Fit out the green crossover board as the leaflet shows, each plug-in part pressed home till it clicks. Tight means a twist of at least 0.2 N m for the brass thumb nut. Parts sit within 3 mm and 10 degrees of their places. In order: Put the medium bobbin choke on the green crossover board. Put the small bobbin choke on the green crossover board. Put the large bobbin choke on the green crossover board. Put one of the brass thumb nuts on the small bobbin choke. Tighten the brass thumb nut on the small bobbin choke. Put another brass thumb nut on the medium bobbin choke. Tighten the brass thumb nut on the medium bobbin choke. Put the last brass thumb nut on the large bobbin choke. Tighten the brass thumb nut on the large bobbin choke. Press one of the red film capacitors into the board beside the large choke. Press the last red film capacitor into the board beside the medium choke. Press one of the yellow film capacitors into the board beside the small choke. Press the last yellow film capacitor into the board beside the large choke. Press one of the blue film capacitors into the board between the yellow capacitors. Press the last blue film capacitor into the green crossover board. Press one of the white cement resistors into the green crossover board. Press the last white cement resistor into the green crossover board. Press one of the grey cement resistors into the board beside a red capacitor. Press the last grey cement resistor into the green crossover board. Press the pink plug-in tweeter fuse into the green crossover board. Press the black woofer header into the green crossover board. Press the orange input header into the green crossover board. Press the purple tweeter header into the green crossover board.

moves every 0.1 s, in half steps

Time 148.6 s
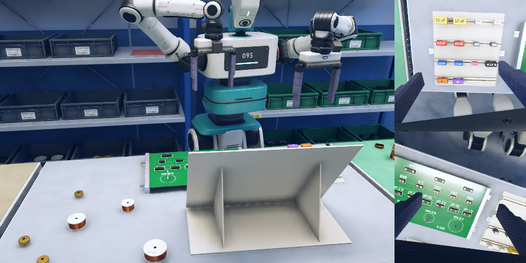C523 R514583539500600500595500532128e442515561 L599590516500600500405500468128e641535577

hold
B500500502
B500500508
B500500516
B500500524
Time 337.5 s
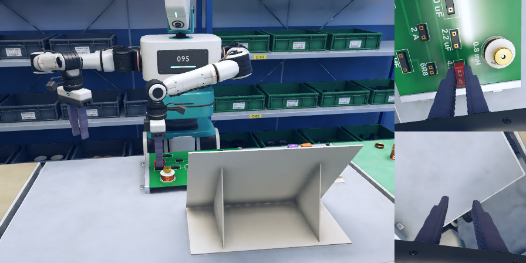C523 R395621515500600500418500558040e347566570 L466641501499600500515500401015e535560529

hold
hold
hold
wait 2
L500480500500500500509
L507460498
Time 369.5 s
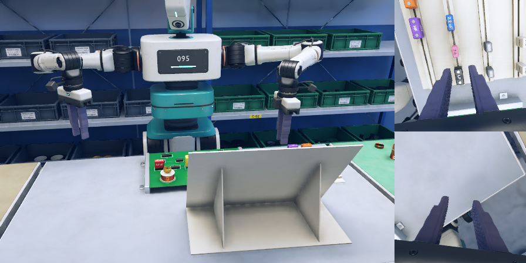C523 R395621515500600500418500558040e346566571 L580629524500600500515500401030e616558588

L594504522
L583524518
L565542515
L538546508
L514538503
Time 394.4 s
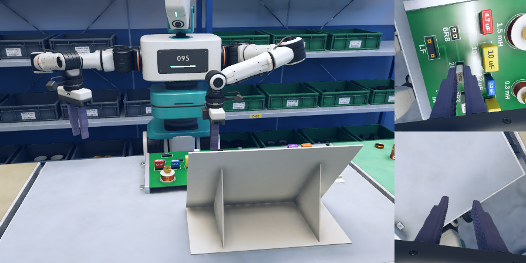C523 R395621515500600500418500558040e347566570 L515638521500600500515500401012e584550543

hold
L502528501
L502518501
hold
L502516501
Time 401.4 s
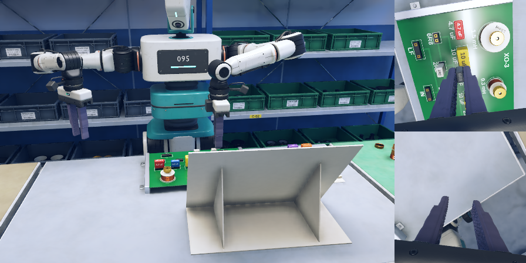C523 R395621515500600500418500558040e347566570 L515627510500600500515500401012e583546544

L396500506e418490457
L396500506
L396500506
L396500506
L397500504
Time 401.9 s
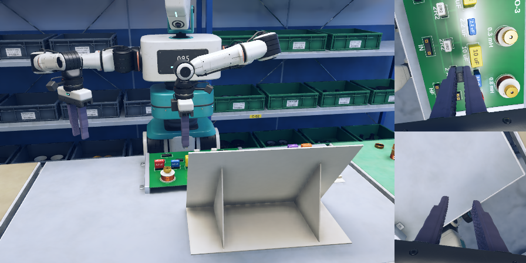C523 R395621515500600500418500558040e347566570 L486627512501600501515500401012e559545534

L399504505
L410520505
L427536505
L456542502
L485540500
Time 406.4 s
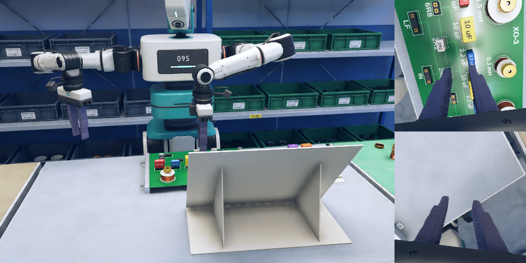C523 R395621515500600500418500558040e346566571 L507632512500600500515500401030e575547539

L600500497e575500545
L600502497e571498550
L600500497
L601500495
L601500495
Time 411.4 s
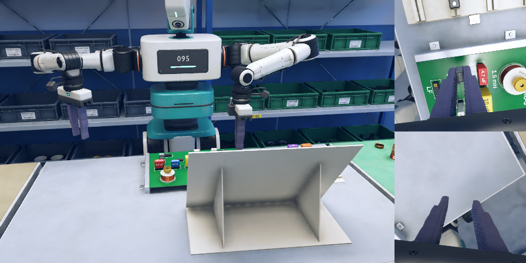C523 R395621515500600500418500558040e347566570 L536635522501600500515499401012e599550557

L465516508e477498476
L484510502
L496502500
hold
hold
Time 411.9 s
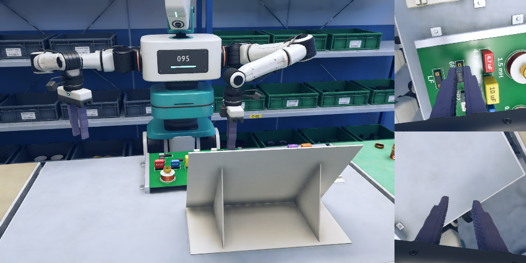C523 R395621515500600500418500558040e347566570 L531637523500600500515500401012e596549554

L502508501
L501516503
L500516500
L500514500
L502512501
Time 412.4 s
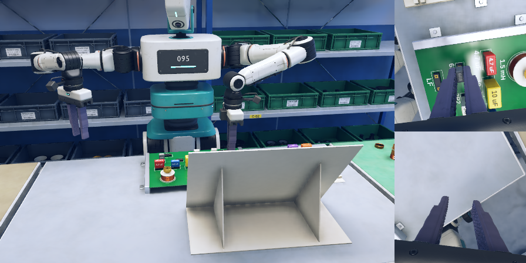C523 R395621515500600500418500558040e347566570 L531640523500600500515500401012e596551553

L502514501
L502520501
L502524501
L502522501
hold
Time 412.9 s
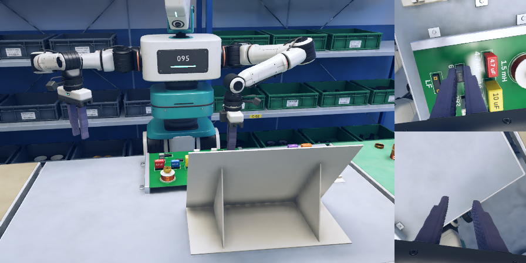C523 R395621515500600500418500558040e347566570 L531642523500600499515499401012e596552553

hold
L502506501
L502498501
L500496500
hold
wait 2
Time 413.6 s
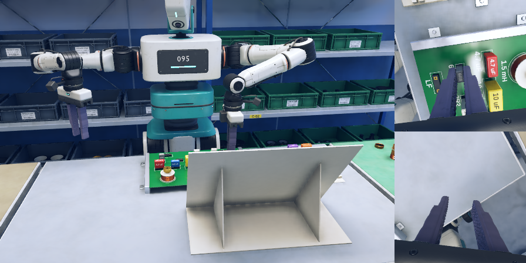C523 R395621515500600500418500558040e347566570 L531642523500600500515500401012e596552553

L500498500500502500515
L500500500
hold
hold
hold
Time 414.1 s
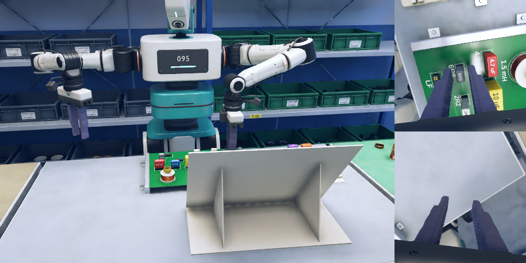C523 R395621515500600500418500558040e347566570 L531642523500600500514500401027e596552553

hold
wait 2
L504484501
L510472502500500500503
L530478501
L555492502
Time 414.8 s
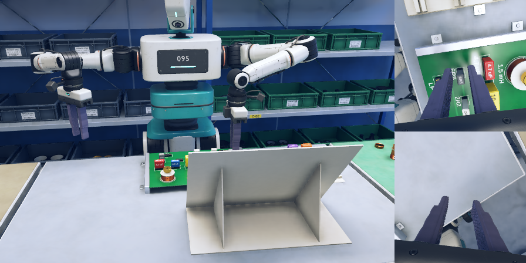C523 R395621515500600500418500558040e347566570 L536637523500600500514500401029e599551557

L578498505e545504559
L592500506e549506571
L598500507
L600500508501498498500
L599500505
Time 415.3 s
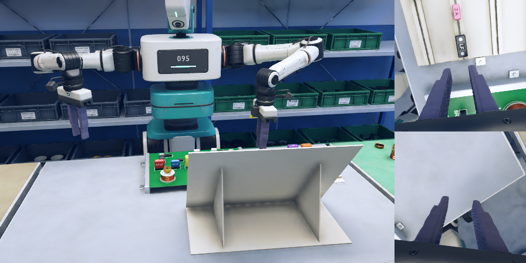C523 R395621515500600500418500558040e347566571 L562637525500600500515500401030e612554576

L597500504
L592500506
L581502507
L555512502
L530522501
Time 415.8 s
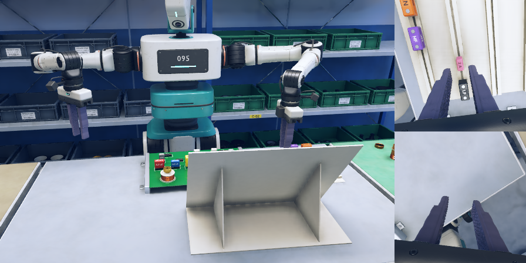C523 R395621515500600500418500558040e347566571 L583639526500600500515500401030e617559592

L513516501
hold
hold
hold
L500514500
L500528500e498500493
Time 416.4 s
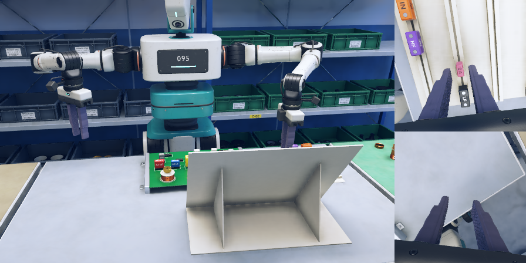C523 R395621515500600500418500558040e347566571 L584643526500600500515500401030e617560592

L500532500e498498493
L501526498
L502514501
hold
L500500500
L498500499500500500470
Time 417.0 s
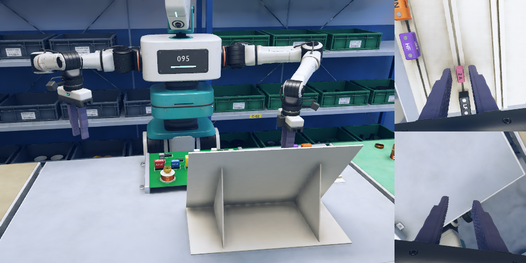C523 R395621515500600500418500558040e347566570 L584647526500600500515500401030e617560591

hold
L500500500
hold
hold
hold
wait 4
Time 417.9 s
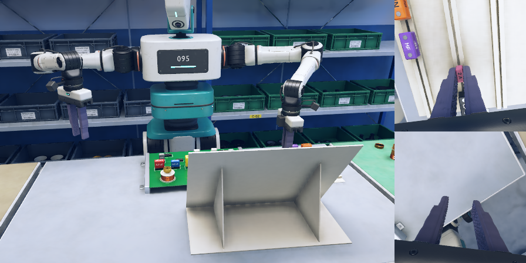C523 R395621515500600500418500558040e347566570 L584647526500600500515500401011e617560591

L500478500
L496452500
L475432497
L453424494
L426444492
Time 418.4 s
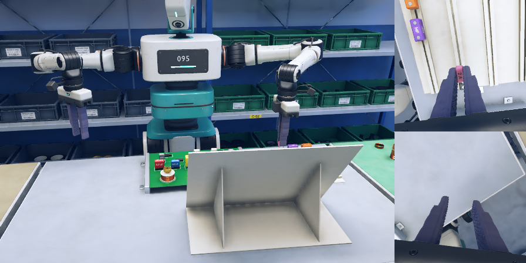C523 R395621515500600500418500558040e347566570 L576632525500600499515499401011e617557590

L405470490e476466435
L395490488e469464425
L390498489
L390500491
L392500489
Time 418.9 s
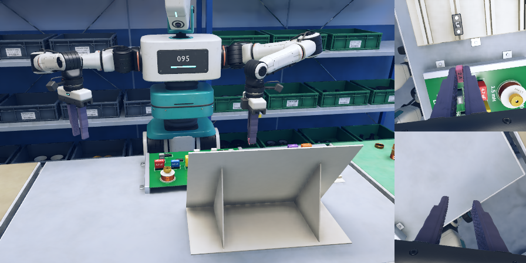C523 R395621515500600500418500558040e347566570 L550629523501600500515500401011e607549569

L391500487e439480420
L391500487e432480423
L393500488e426486427
L392500489e421488434
L390500489
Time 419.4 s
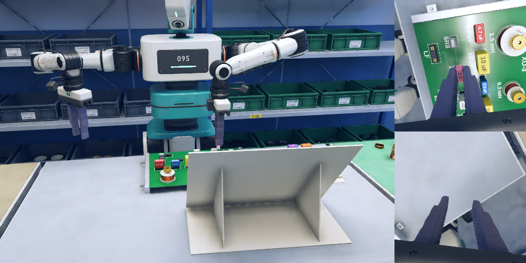C523 R395621515500600500418500558040e347566570 L516629519501600500515500401011e586544547

L390500489
L392500489
L395502488
L403514489
L416524490
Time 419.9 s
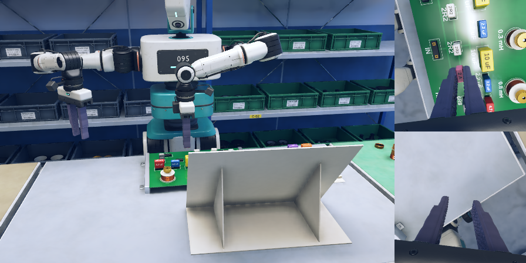C523 R395621515500600500418500558040e347566570 L487632517501600501515500401011e560545534

L447534492
L480538496e480516492
L496524499e494504498
L500508500
hold
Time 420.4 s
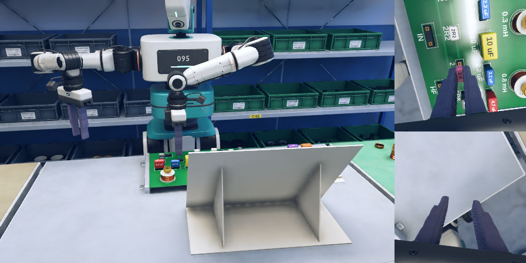C523 R395621515500600500418500558040e347566570 L482638516500600500515500401011e552549531

L502500501500502500500
hold
hold
L501508498
L503516499
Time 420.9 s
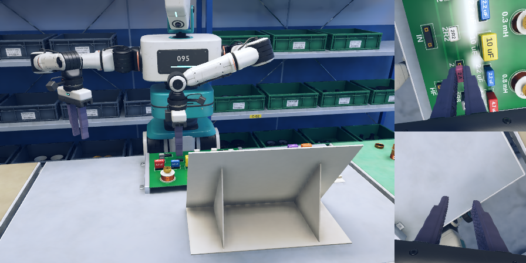C523 R395621515500600500418500558040e347566571 L483639516500600500514500401011e553549531

L502518501
L500514500
L500512500
L503514499
L503520499
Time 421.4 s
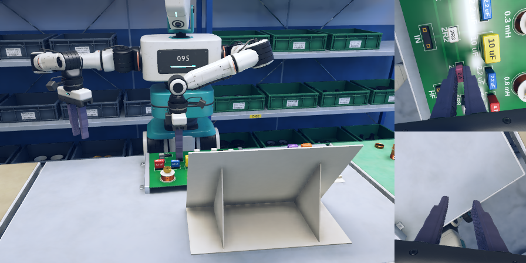C523 R395621515500600500418500558040e347566571 L483641516500600500514500401011e553551531

L503526499
L503524499
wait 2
L503506499
L502498501
L500496500
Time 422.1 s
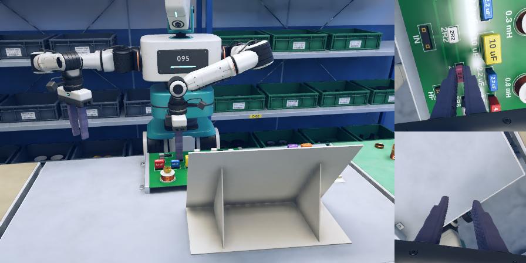C523 R395621515500600500418500558040e346566571 L483642516500600500514500401011e552551531

hold
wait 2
L501498498500500500515
L501500498
hold
hold
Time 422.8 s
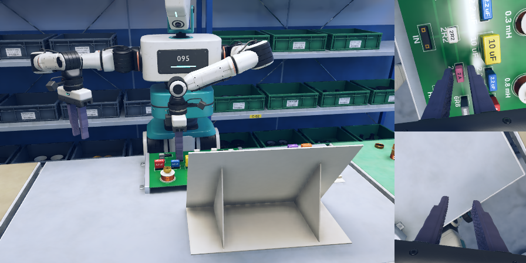C523 R395621515500600500418500558040e347566570 L483642516500600500514500401026e552551531

hold
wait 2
L502478501500500500509
L507458503
L530450506
L556454505
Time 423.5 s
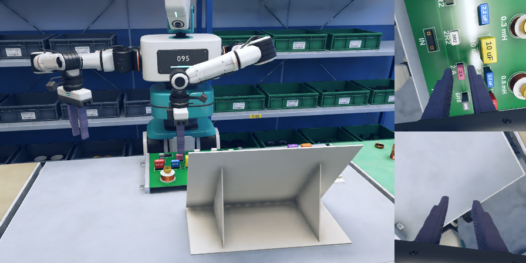C523 R395621515500600500418500558040e347566571 L486635516500600500514500401026e556547533

L583474507
L598492509
L603500511
L603500511e587496547
L603500511e582496554
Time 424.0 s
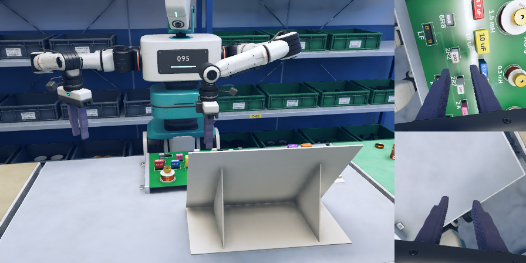C523 R395621515500600500418500558040e347566571 L509631518499600500514500401035e581545543

L603500511
L604500509
L604502509
L603502511
L603500511e557512574
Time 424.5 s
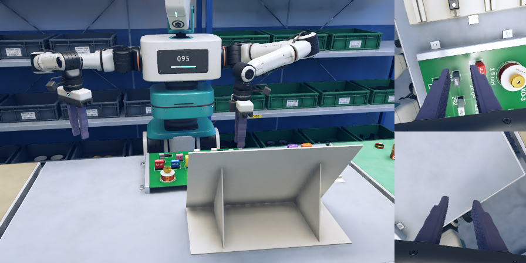C523 R395621515500600500418500558040e346566571 L541631521499600500514500401035e603548562

L604500509e550512576
L602502508
L590518508
L574534508
L545540505
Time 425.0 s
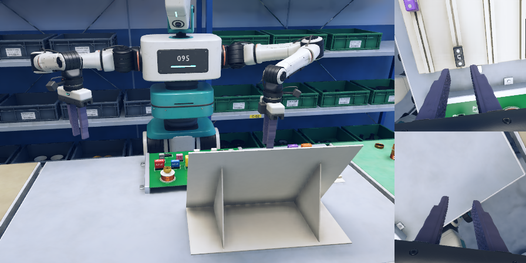C523 R395621515500600500418500558040e346566571 L567635524499600500514500401035e614555581

L519536501
L504522500
hold
hold
hold
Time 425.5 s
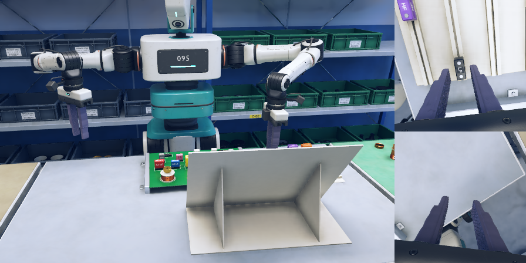C523 R395621515500600500418500558040e347566571 L569640524500600500514500401035e614556582

L500514500
L500528500
L500532500
L500526500
L501516503
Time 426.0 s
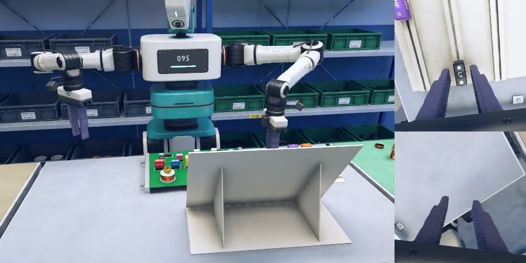C523 R395621515500600500418500558040e347566571 L569646524500600500514500401035e614558580

hold
L500500500
L500500500500500500465
hold
L500500500
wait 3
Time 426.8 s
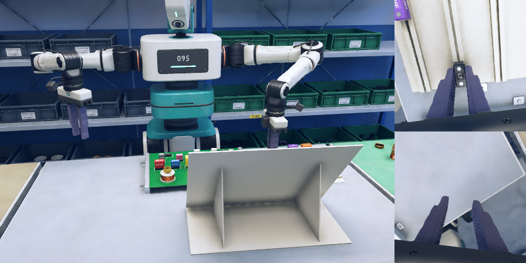C523 R395621515500600500418500558040e347566571 L570647524500600500514500401017e614559581

hold
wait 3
L500482500
L496462500e499482504
L481446503
L462442509
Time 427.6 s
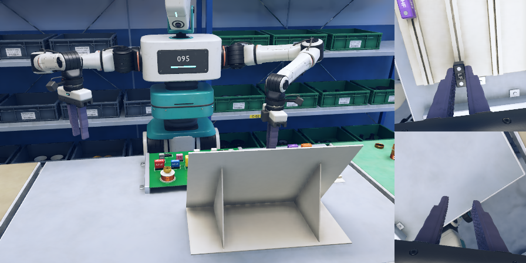C523 R395621515500600500418500558040e347566570 L568640524500600500514500401017e614556581

L437460512
L418482517
L410494520
L408498520e467478442
L408500520e457478435
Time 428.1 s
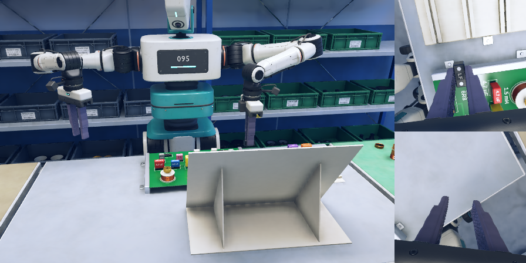C523 R395621515500600500418500558040e347566570 L546634529501600500514500401017e607550568

L409500518e454480437
L416502516
L427506516
L452514511
L477522504
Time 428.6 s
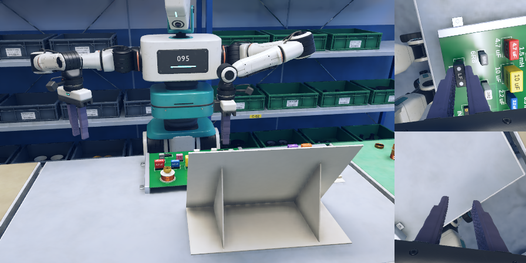C523 R395621515500600500418500558040e347566570 L525636534501600500514500401017e594547553

L493516502
hold
L500500500
hold
L501502498
L501510498
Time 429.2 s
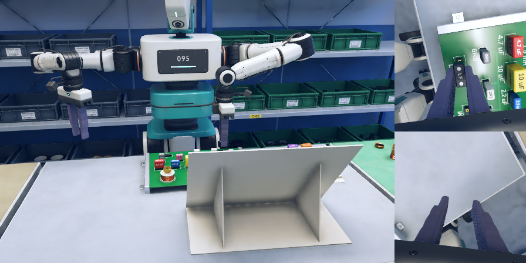C523 R395621515500600500418500558040e347566571 L524638534500600500514500401017e594548552

L501518498
L501516498
L500512500
L501512503
L502514501
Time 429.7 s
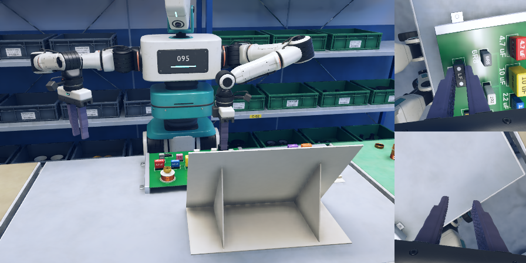C523 R395621515500600500418500558040e347566571 L524642533500600500514500401017e593550551

L501520498
L503524499
L503524499
hold
hold
hold
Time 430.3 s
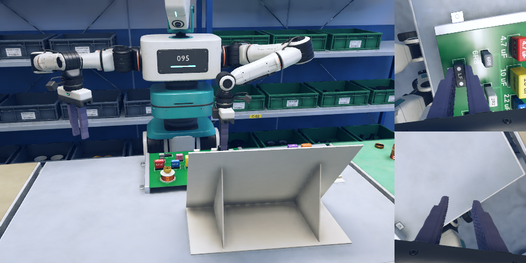C523 R395621515500600500418500558040e347566571 L524642534500600500514500401017e593551551

L501510498
L501500498e498494499
L501496498e497488501
Le497492501
hold
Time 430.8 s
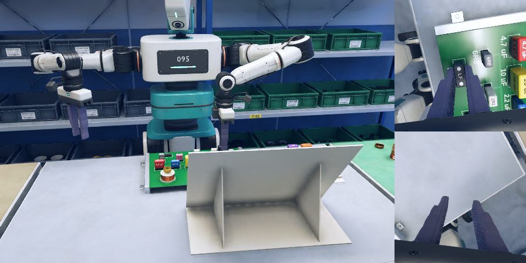C523 R395621515500600500418500558040e347566570 L524642534500600500514500401017e593550551

hold
L501498498500498500515
L501500498
hold
hold
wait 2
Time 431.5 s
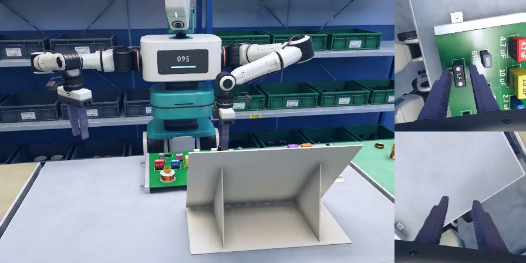C523 R395621515500600500418500558040e347566570 L524642533500600500515500401032e593550551

hold
hold
L502484501500500500503
L507468503
L530474506
L556490510
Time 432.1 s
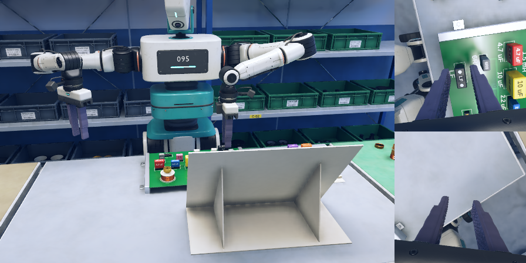C523 R395621515500600500418500558040e347566570 L529638534500600500515500401035e596548555

L578498514
L593500515
L598500518e559518596
L598500518e552520602
L598500518
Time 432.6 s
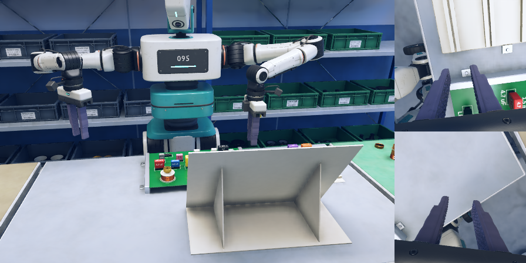C523 R395621515500600500418500558040e347566571 L555637539499600500515500401035e613553580

L597500517
L597500515
L600502514
L602500515
L601500516
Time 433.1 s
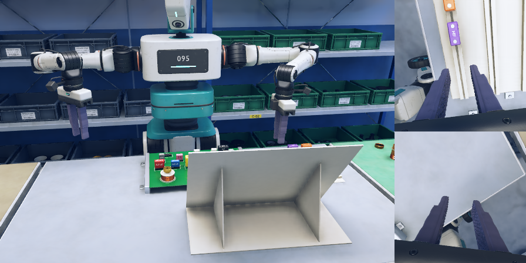C523 R395621515500600500418500558040e346566571 L583637543499600500515500401035e619564607

L599500516
L597500515
L594500514
L583502514e493518529
L556510510e495516517
